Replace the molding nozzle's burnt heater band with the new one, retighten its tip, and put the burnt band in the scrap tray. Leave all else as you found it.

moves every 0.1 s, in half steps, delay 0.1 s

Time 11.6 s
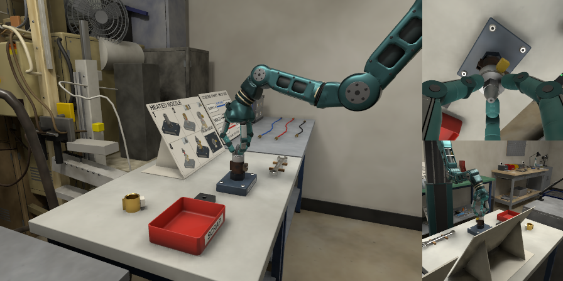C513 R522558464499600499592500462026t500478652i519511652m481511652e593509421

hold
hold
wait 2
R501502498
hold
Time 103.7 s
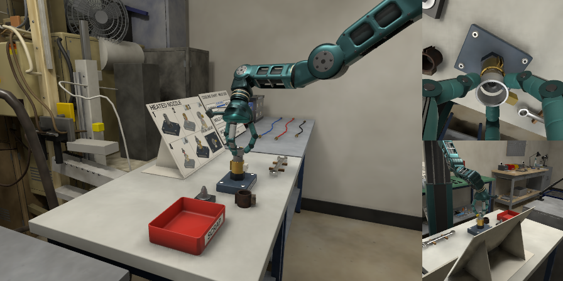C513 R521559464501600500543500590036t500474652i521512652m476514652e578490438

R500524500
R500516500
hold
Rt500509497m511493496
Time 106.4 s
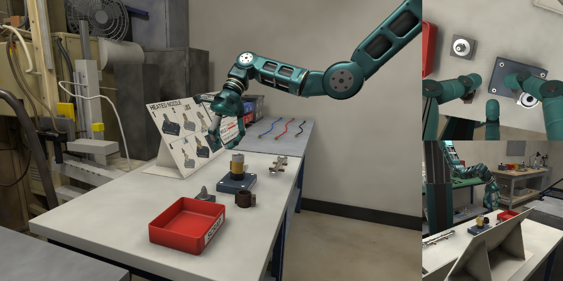C513 R506549445486599507563503577029t500477651i519511651m480512651e582502424

R441500437488524482500t500497502i503502502m498501502
R450506449491518482500t500498501
R472504471494510488500t500497501
Ri502501500
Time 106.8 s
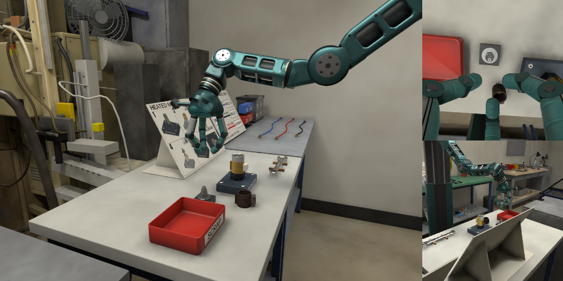C513 R495549433500600501575499567032t500475652i521512653m479512652e570494420

R503500499
hold
hold
hold
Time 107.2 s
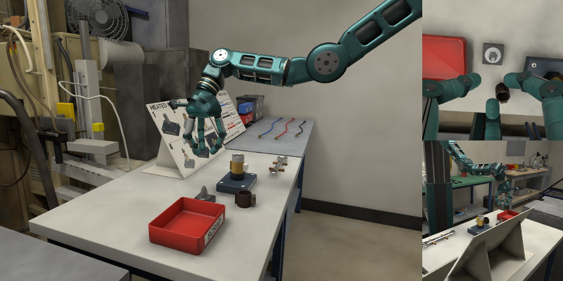C513 R495549432500600500575500566034t500474653i522512652m478512653e569492420

R500506500
R500518500e500516500
R500532500e500534500
R500544500e500544500
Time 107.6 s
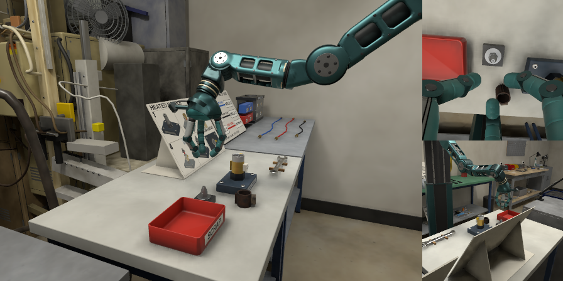C513 R495552432500600500575500566034t500474653i522512652m478512653e569493420

R499552502e500544500
R499552502e500544500
R500546500e500544500
R500540500e501542498
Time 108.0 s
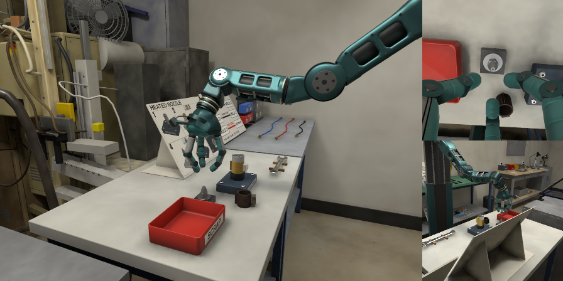C513 R494563432500600500575500566034t500474653i522512652m478512653e569503420

R500536500e500542500
R500524500e500540500
Re500522500
hold
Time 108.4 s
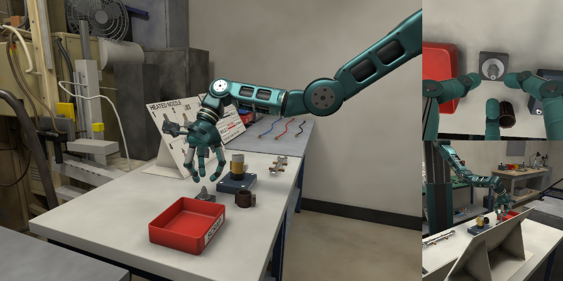C513 R494569432500600500575500566034t500474653i522512652m478512653e569512420

hold
hold
hold
R502522501500492500500
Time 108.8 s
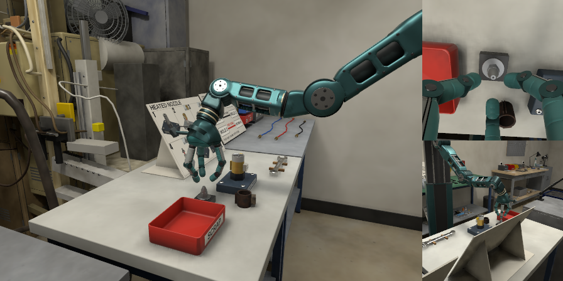C513 R494569432500600500575500566034t500474653i522512652m478512653e569513420

R502544501500486500500
R502548501500488500500
R499542502
R500534500
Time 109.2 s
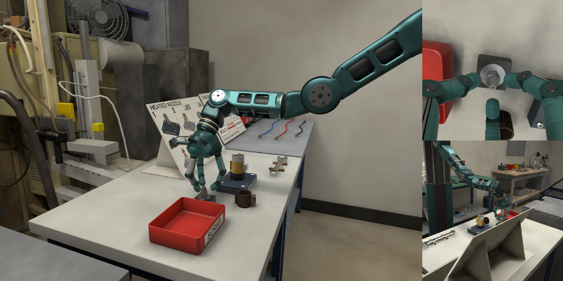C513 R495577432501600500570500572034t500474653i522512652m478512653e568511420

R500526500
R500512500
hold
hold
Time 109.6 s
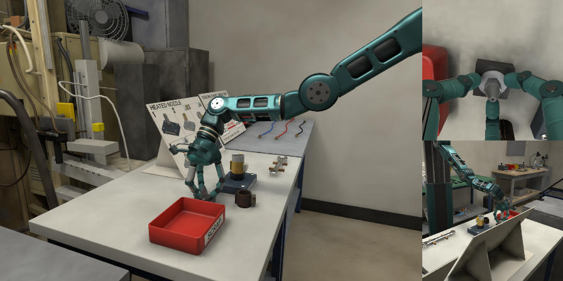C513 R495581432500600500570500572034t500474653i522512652m478512653e567509421

Rt500503500i498499500m503498500
Rt500505500i496498500m505497500
Rt500505500
Rt500505500i496498500m505497500
Rt500505500i496498500m505497500
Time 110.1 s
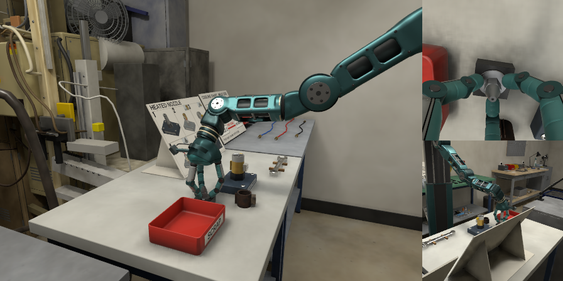C513 R495581432500600500570500572026t500479653i519511652m482510653e567509421

Rt500505500i496498500m505497500
Rt500505500i496498500m505497500
Rt500500499i499500500m505497500
Rt500505497i494497497m506496496
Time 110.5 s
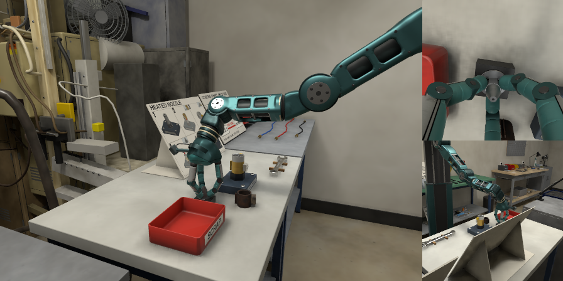C513 R495581432500600500570500572017t500483653i516509653m487508653e567509421

Rt500510495i488493493m512493492
R500502500t500514493i483490490m516491489
hold
Rt500513494
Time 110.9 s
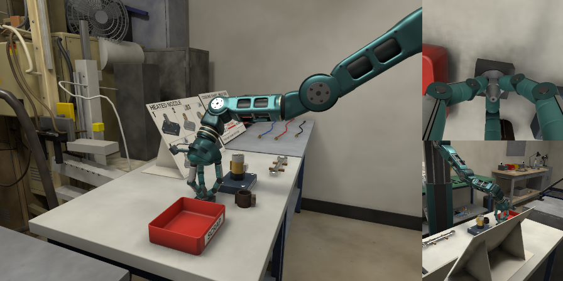C513 R495581432500600500570500572014t500485652i515508652m488507652e567510421

hold
hold
R500496500e500494500
R500484500e500482500
R500466500e500470500
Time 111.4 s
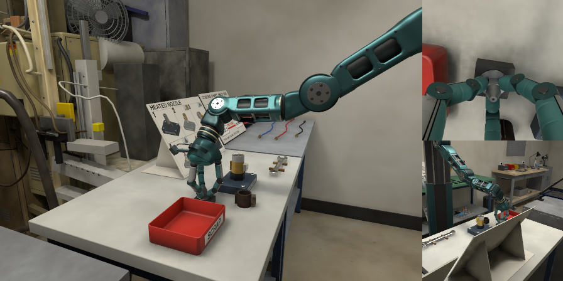C513 R495581432500600500570500572013t500485652i515508652m489507652e567509421

R500452500e503464499
R502450501e504464498
R502454501e503464499
R500460500e501462498
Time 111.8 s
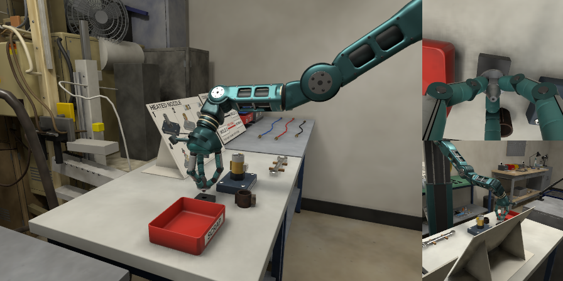C513 R495572432500600500570500572013t500485652i515508652m489507652e567502421

R500464500e500462500
R500464500e500462500
R500466500e500460500
R500478500e497462501
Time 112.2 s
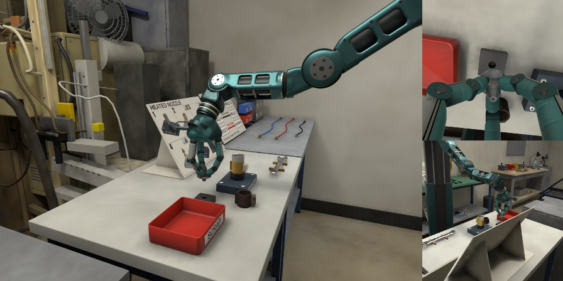C513 R495564432500600500570500572013t500485652i515508652m489507652e567494421

Re497476501
hold
hold
hold
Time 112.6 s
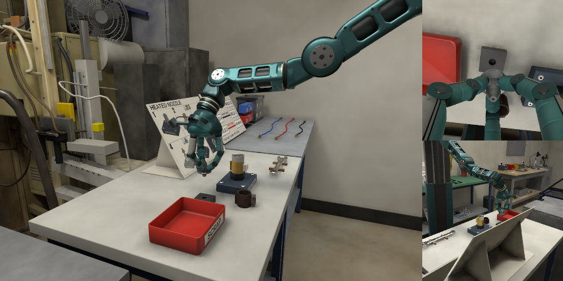C513 R495562432500600500570500572013t500485652i515508652m489507652e567489421

hold
R514488515504506508500
R527476528506512516500
R543472540506516519500
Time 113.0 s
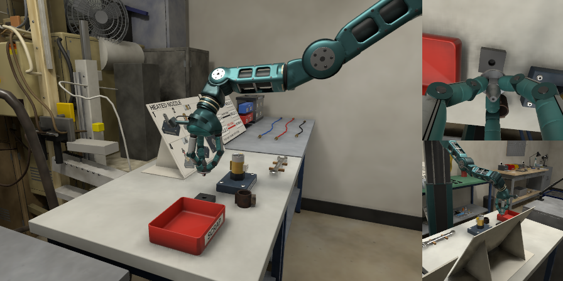C513 R495561434498600501571500570013t500485652i515508652m489507652e569492420

R553468554506522519500
R562468565504526515500i484490490
R565472572500526507500i484490490
R564476573495526497500i484490490
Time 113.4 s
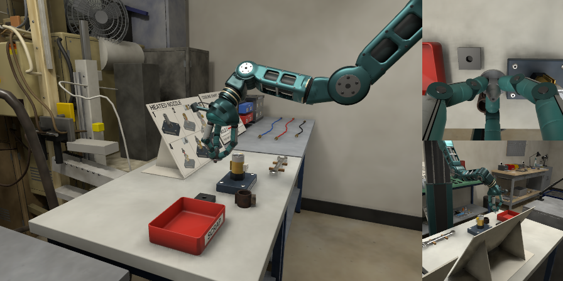C513 R506554445485599507580508559013t500485652i514508652m489507652e586506420

R559484570490524486500i485490491
R549490563489522480500i485490491
R537498548492518480500i485490491
R527502531494512484500i485489491
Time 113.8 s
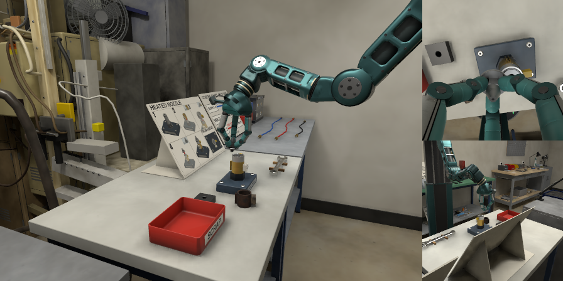C513 R518551460493600503590505543013t500485652i514508652m489507652e590506426

R514502515i485489491
Ri485489491
Ri485489491
Ri485489491
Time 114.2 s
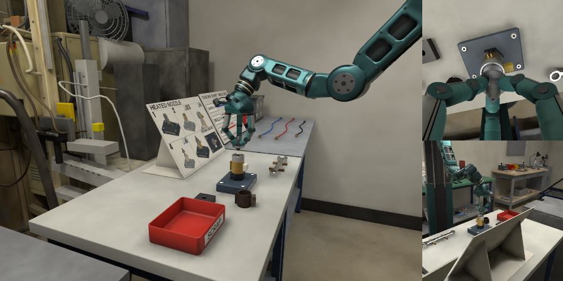C513 R522551464500600500592500538013t500485652i514508652m489507652e589504429

R500504500i485489491
R498514499i485489491
R498520499498502499500i485489491
R498520499i485489491
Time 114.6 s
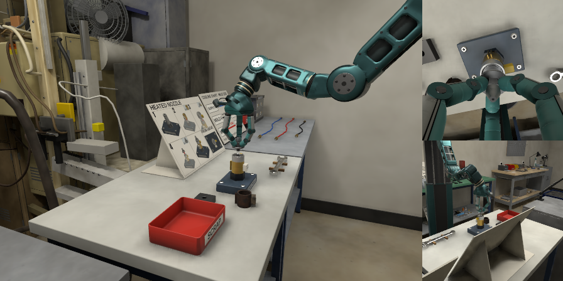C513 R522553464500600501592500538013t500485652i514508652m489507652e589504429

R500518500i485489491
R500514500i485489491
R500510500501500503500i485489491
Ri485489491
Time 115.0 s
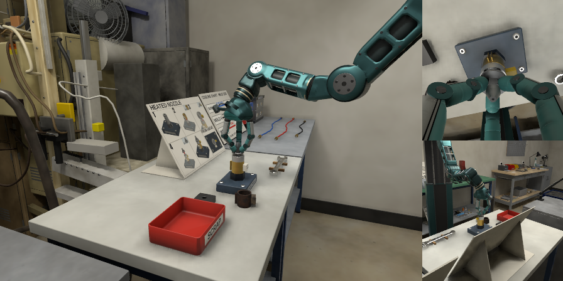C513 R522557464501600500593499537013t500485652i514508652m489507652e589504429

Rt500512494i485489490
Ri485489490
Ri485489490
R497500501500502500500i485489491
R497500501500510500500i485489491
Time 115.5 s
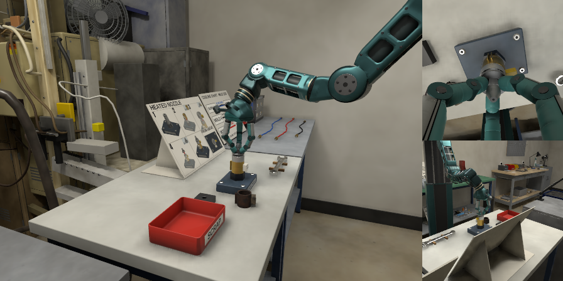C513 R522557464500600500593500537013t500485652i514508652m488507652e589505429

R497498501500520500500i485489491
R497498501500534500500i485489490
R499498502500548500500i485489490
R499498502501562498500i485489490
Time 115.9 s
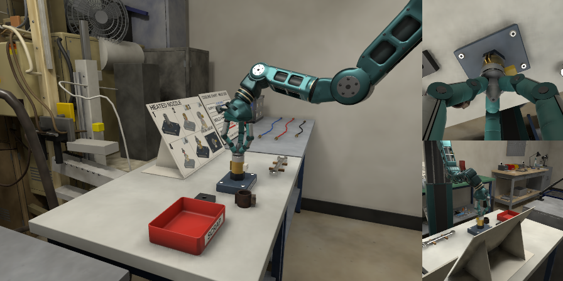C513 R522557464500600499598500519013t500485652i514508652m488507652e590506427

R499498502501572498500i485489490
R501498503502576501500i485489491
R501498503502566501500i485489491
R501496503502536501500i485489491
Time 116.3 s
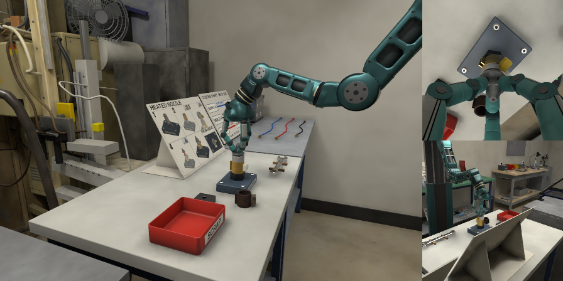C513 R522557464500600500595500468013t500485652i514508652m488507652e592509422

Ri485489490
Ri485489490
R502496501500500500500i485489490
Ri485489491
Ri485489491
R501498503501498498500t500507497i491493495m510495495
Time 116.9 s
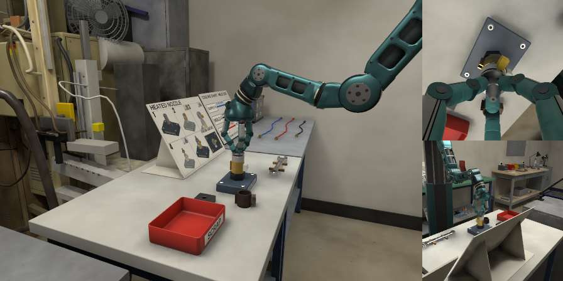C513 R522557464499600500591500458013t500485652i514508652m488507652e592510420

R501498503501492498500t500501499i498499499m502499499
R502498501500474500500t500499500i501500500m499500500
R502498501498440499500t500499500i501501500m499501500
R502500501498414499500t500498500i502501500m499501500
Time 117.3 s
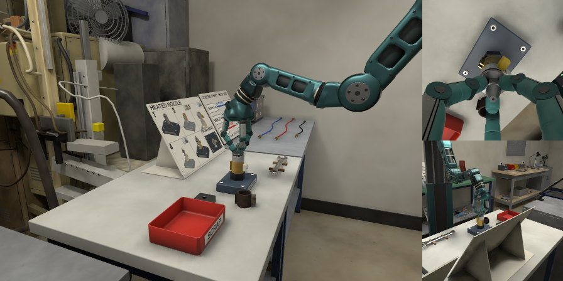C513 R522557464500600500596500471017t500483652i516509652m487508653e592510421

R502500501500402500500t500498499m499501499
R502502501499400502500t500497500i503502500m498501499
R500500500497400501500t500497500i502501500
R498500499498400499500t500499500i500500499
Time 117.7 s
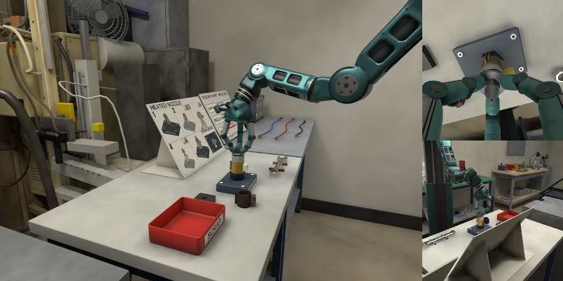C513 R522557464500600501591500540023t500480652i518510652m484509652e590505428

R498500499498402499500i499500500m497502500
R500500500497402501500i501500500
R500498500497402501500t500499500m498501500
R501498498498418499500
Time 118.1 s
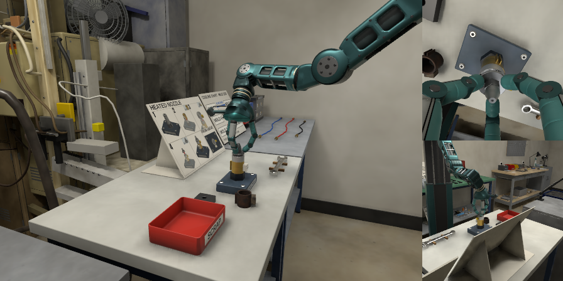C513 R522557464500600500541500591026t500479652i518511652m481511652e581494437

R499498497500454500500
hold
hold
hold
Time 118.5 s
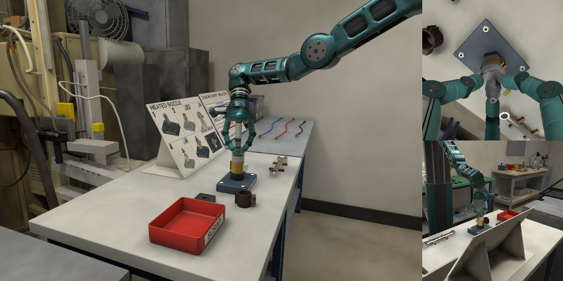C513 R522557464500600500513500599027t500478652i519511652m481511652e574484441

Rt500504500i497498500m504498500
R500500500
Rt500504500i496498500m504498500
Rt500504500i496498500m504498500
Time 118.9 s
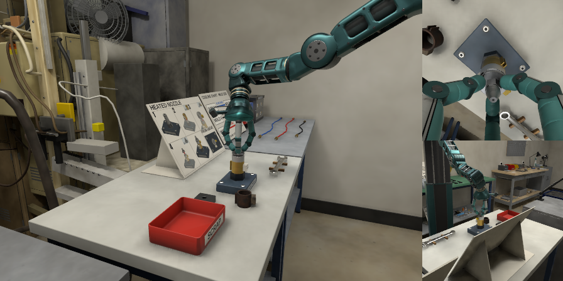C513 R522557464500600500513500599021t500481652i517510652m484509652e574484441

Rt500504500i496498500m504498500
Rt500505500i501500500m500500499
Rt500503498i495497497m505497497
Rt500507496i488493494m512493494
R500500500500502500500t500511493i483490490m518490490
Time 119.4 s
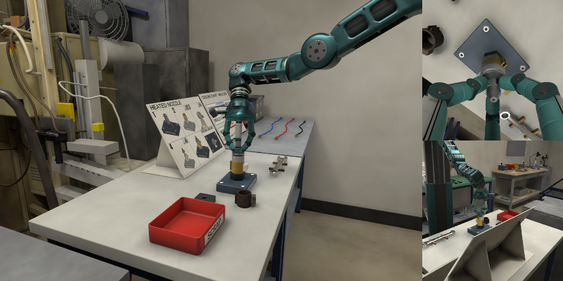C513 R522557464500600500513500599017t500485653i516509653m485509652e574484441

R500500500500508500500
R500500500500526500500
R499498502500558500500m516491491
R499500502500586500500
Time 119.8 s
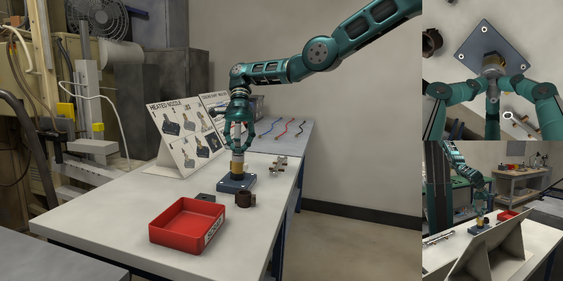C513 R522557464500600500521500598014t500485651i514508652m486508652e576487440

R500500500500598500500
R502498501502598501500
R502500501502598501500
R502500501500598500500
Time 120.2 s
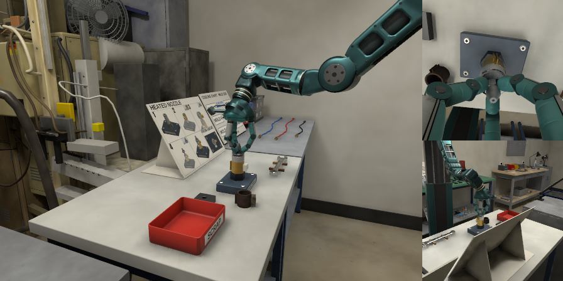C513 R522557464501600500577499563014t500485651i514508652m487508652e586500433

R503500499500598500500
R501500498502598501500
R501500498502598501500
R501498498502582501500
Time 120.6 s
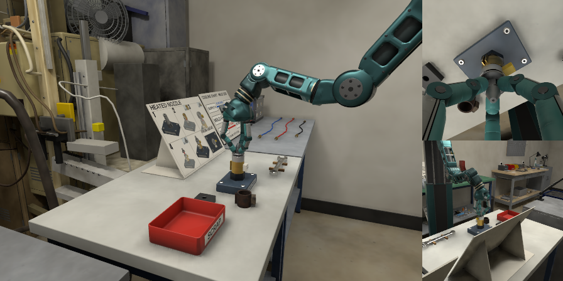C513 R522557464500600500600500496014t500485651i514508652m487508652e592508424

R501498498500546500500
hold
hold
hold
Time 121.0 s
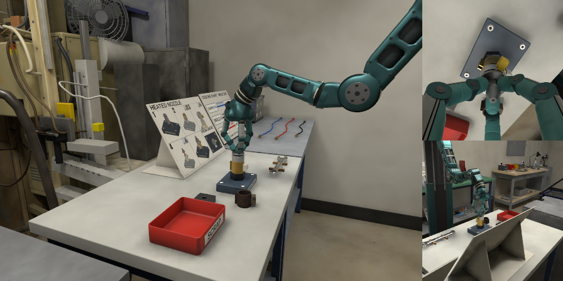C513 R522557464500600499591500458014t500485651i514508652m487508652e592510421

hold
R501498498500494500500t500507497i491495495m510495495
R501498498500484500500t500501499i498499499m502499499
R503498499500452500500t500499500i501500500m499500500
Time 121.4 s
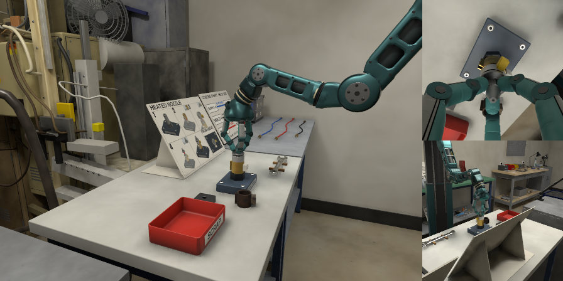C513 R522557464500600500592500460014t500485651i514508652m487508652e592510421

R503500499500420500500t500498500i501501500m498501500
R500500500500404500500t500499500i501501500m498501500
R499500502500402500500t500498500i502501500m497502500
R499500502500402500500t500499499i502501499
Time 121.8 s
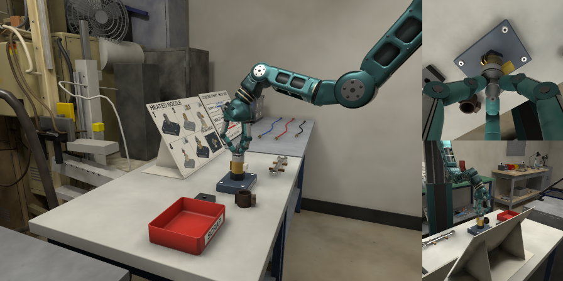C513 R522557464501600500600499509019t500482652i516509652m485509652e591507425

R499500502499402502500t500499499
R499500502497402501500i501500500
R502498501498404499500t500499501m499501500
R500498500500404500500t500499501i501501501
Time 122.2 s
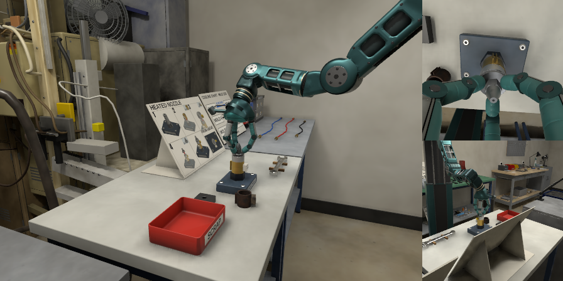C513 R522557464500600500568500573023t500480651i518510651m483510652e584498434

R498498499500410500500t500498501m499501500
R498498499500442500500
R500498500498478499500
hold
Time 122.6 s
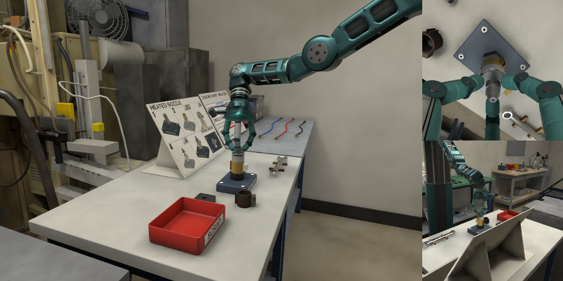C513 R522557464500600500515500599026t500479652i518511652m482511652e574485440

R502500501500500500500
hold
R500500500
Rt500502500i499499500m501499500
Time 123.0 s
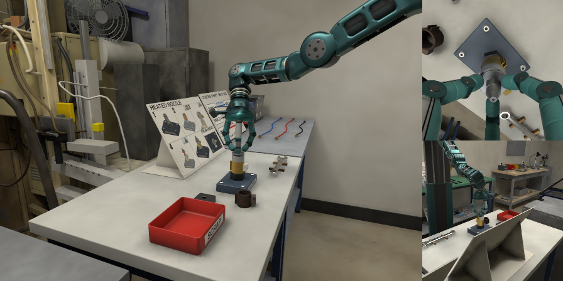C513 R522557464500600500513500599026t500478652i518511652m482511652e574483441

Rt500505500i496498500m504498500
hold
Rt500505500i496498500m504498500
Rt500501500i499500500m501500500
Rt500504498i494496497m506497497
Rt500509495i488493493m512493493
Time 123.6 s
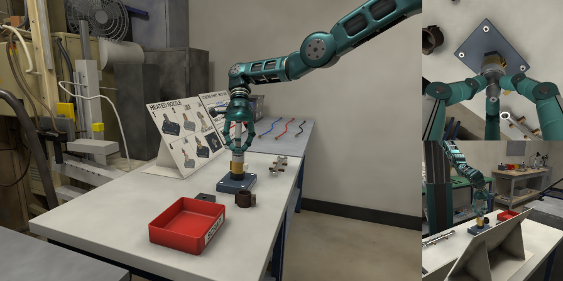C513 R522557464500600500513500599019t500483653i516509653m484509653e574483441

Rt500513493i483490490m516491490
Rt500512494i484491491m515491491
hold
Rt500511495
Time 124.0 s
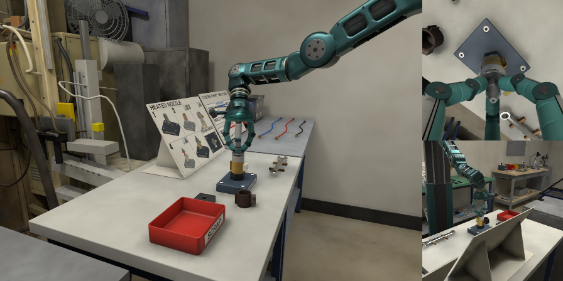C513 R522557464500600500513500599016t500484652i515508652m486508651e574483441

R500498500500506500500
R500498500500516500500
R500500500500546500500
R500500500502576501500
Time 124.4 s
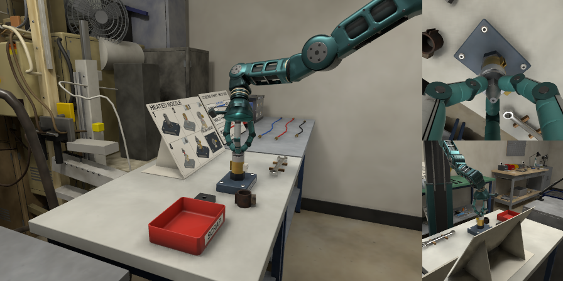C513 R522557464501600500522500598016t500484652i515508652m486508651e575485440

R502500501502594501500t500510495i487492493m513493493
R502500501500598500500
R500500500500598500500i486492492m514492493
R500500500500598500500t500511494i485491491m515492492
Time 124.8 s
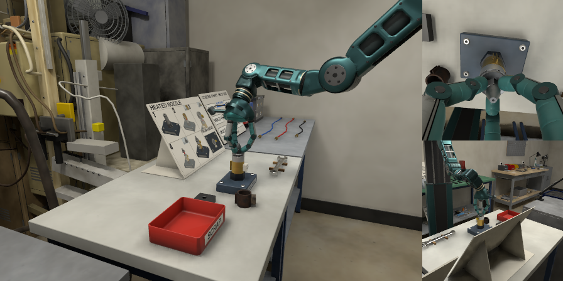C513 R522557464501600500579500562016t500484652i515508652m486508651e585499433

R503500499502598501500
R503500499502598501500t500511495
R501500498500598500500
R501500498500594500500
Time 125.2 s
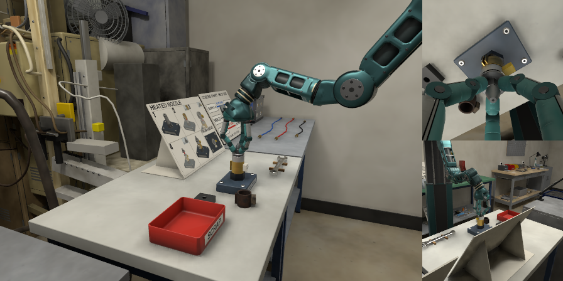C513 R522557464500600500600500494016t500484652i514508652m486508652e591508425

R501498498500562500500
hold
R501500498501504498500
hold
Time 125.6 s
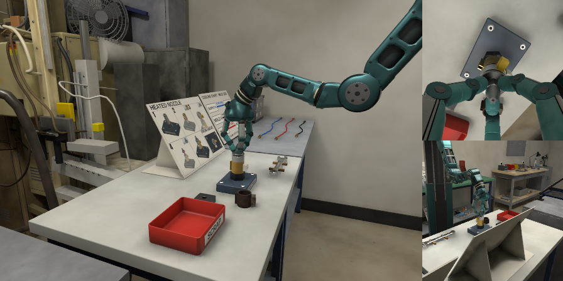C513 R522557464500600499591500459016t500484652i514508652m486508652e592510421

hold
R501498498500494500500t500509496i488493494m512493494
R501498498500482500500t500503499i495497498m505497498
R503500499500448500500t500499500i501500500m499500500
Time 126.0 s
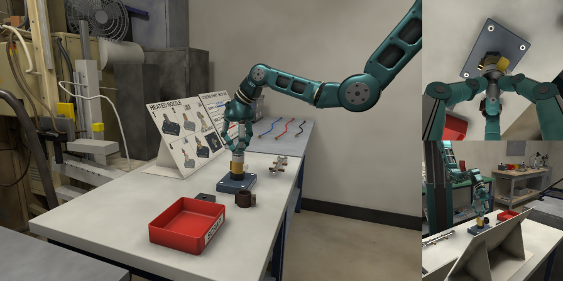C513 R522557464500600500592500462016t500484652i515509652m486508652e592510421

R503500499498416499500t500499500m499501500
R500500500498398499500t500498500i502501500m498501500
R499500502500394500500t500498499i502501500m497502500
R499500502499394502500i502501500
